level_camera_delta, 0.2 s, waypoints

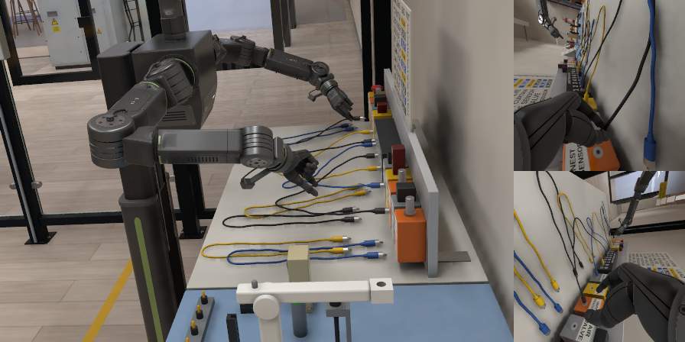R 72 550 1227, 64 76 -5, 11 -3 99, 20, tips 13 17 105, 13 62 106, 5 37 62, -8 34 55, -18 32 50. L 263 656 2029, 64 76 -9, 11 3 99, 0, tips 11 -30 105, 14 -44 106, 6 -38 55, -8 -35 49, -18 -34 44. Base. Camera 721, -4 38 93, 100 10 0

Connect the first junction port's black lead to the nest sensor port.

R500500500500500500499t500499500i500500500m500500500l500500500 L506500502500495501500t503491498i501509497m500500499r500500500l500500500
